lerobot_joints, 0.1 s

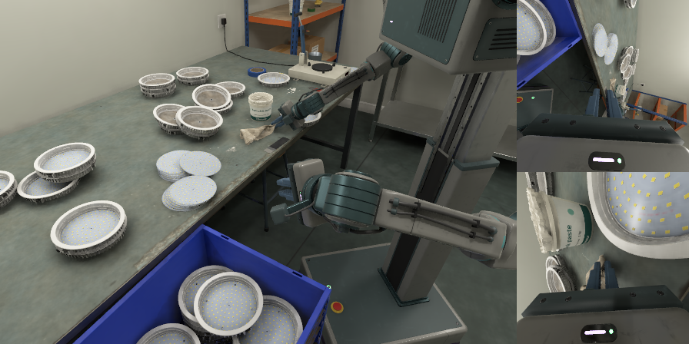R joints -36 29 102 -34 -42 -11, 314 -521 775, 58 -52 -63, -55 32 -77, 7. L joints -3 22 115 75 -80 -151, 462 171 1003, 24 -83 -51, 10 -50 86, 12. Torso joints 880. Camera 607 657 1412, -15 -79 -59, -98 19 -1
{"right_j1.pos": -35.9, "right_j2.pos": 29.0, "right_j3.pos": 101.6, "right_j4.pos": -33.5, "right_j5.pos": -42.2, "right_j6.pos": -11.2, "right_grip.pos": 6, "left_j1.pos": -2.6, "left_j2.pos": 22.1, "left_j3.pos": 115.2, "left_j4.pos": 75.4, "left_j5.pos": -80.2, "left_j6.pos": -150.9, "left_grip.pos": 11, "t1.pos": 880.4}

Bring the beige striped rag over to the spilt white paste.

{"right_j1.pos": -36.0, "right_j2.pos": 28.9, "right_j3.pos": 101.7, "right_j4.pos": -33.2, "right_j5.pos": -42.1, "right_j6.pos": -12.0, "right_grip.pos": 7, "left_j1.pos": -2.6, "left_j2.pos": 22.1, "left_j3.pos": 115.2, "left_j4.pos": 75.4, "left_j5.pos": -80.2, "left_j6.pos": -150.9, "left_grip.pos": 11, "t1.pos": 880.4}
